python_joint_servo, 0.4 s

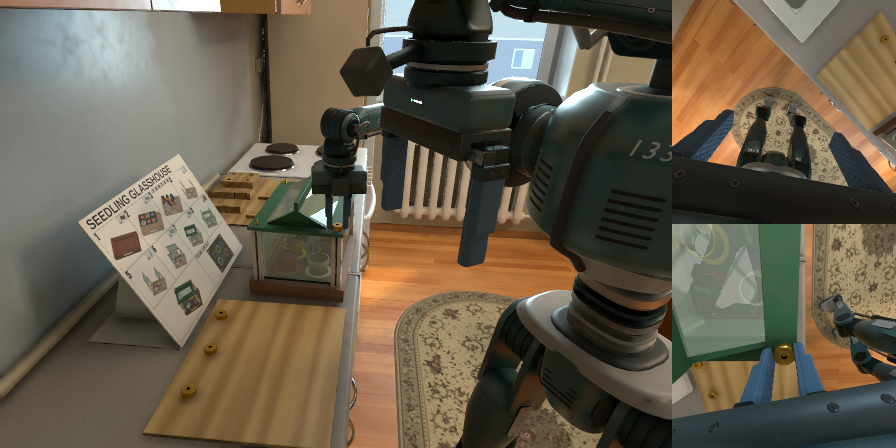R joints 104 106 -105 129 -94 91 133, 270 -431 195, 0 0 -100, -94 34 0, 23. L joints 126 21 -96 90 -57 97 -111, 413 53 430, 0 0 -100, 0 -100 0, 110. Torso joints 495. Base. Camera 645 347 596, -39 -82 -42, -91 42 2
right.servo_j([1.817, 1.851, -1.837, 2.249, -1.639, 1.587, 2.330])
right.gripper.move(0.023)
left.servo_j([2.197, 0.374, -1.682, 1.574, -0.989, 1.691, -1.937])
left.gripper.move(0.110)
torso.move(0.495)
base.move(0.000, 0.000, 0.000)

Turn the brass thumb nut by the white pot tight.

right.servo_j([1.838, 1.850, -1.855, 2.246, -1.638, 1.594, 2.930])
right.gripper.move(0.038)
left.servo_j([2.196, 0.374, -1.683, 1.575, -0.990, 1.690, -1.937])
